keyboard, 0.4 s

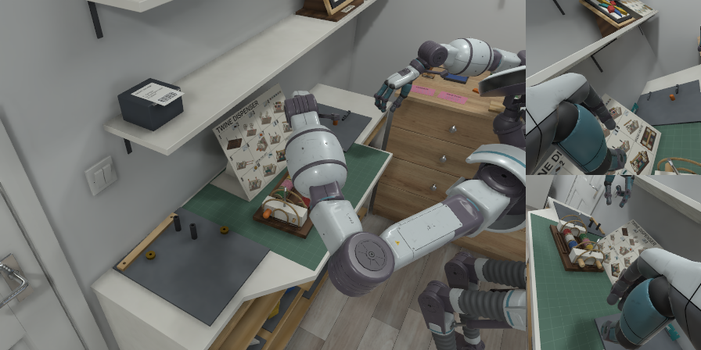R 487 819 1435, -22 97 -7, -92 -23 -31, 28, tips 21 34 153, 30 82 154, 6 82 154. L 120 724 1179, 2 91 41, 4 41 -91, 20, tips 21 -30 153, 22 -86 155, 9 -54 93. Base. Camera 1034, 0 63 78, 100 1 0

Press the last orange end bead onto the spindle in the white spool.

L> d31 f9 w92 k1 e11 j11
